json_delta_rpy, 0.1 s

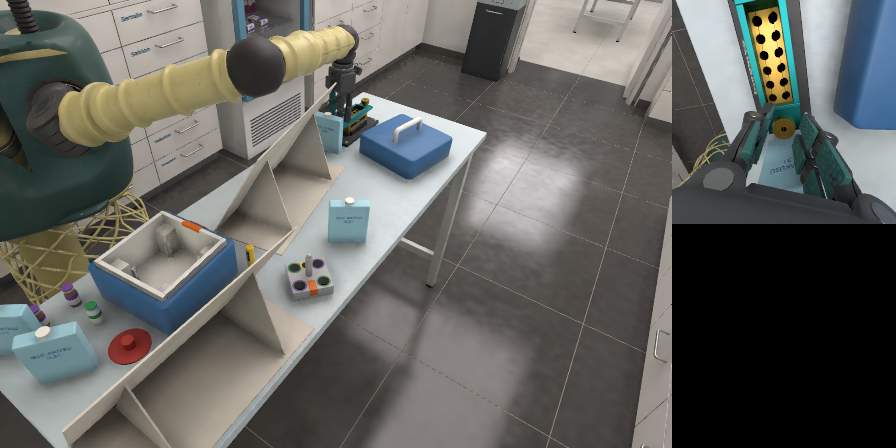R 819 -221 916, 0 0 -100, 2 -100 0, 36. Base. Camera 183 -1340 1589, 37 65 -67, 88 -47 4

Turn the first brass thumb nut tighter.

{"arm": {"position": {"x": 0.2, "y": 0.7, "z": -0.7}}}
